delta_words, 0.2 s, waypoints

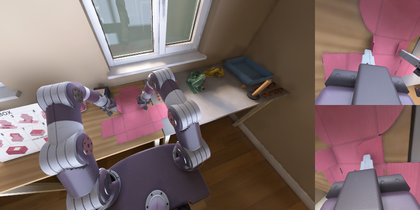R -140 711 510, -38 92 10, 89 33 31, 0. L -318 666 445, 16 95 27, 91 -25 33, 0. Base. Camera 1514, 0 81 59, 100 0 0

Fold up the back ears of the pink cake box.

R left 1 down 4 near 1 tipaway 0 L right 29 down 2 away 11 tipaway 1 tipright 3 B500500500
